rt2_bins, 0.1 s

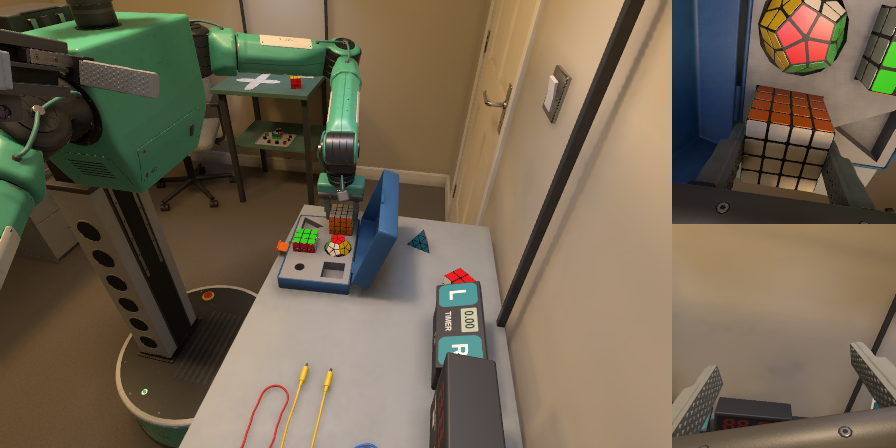R 439 -441 582, 100 -6 -7, -3 -93 36, 110. L 504 104 77, -2 13 -99, -100 -9 1, 60. Base. Camera 680 -664 660, -19 77 -61, 97 23 -1

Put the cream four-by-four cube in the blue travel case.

0 128 128 128 128 128 128 0 129 128 126 128 128 128 128 128 128 128
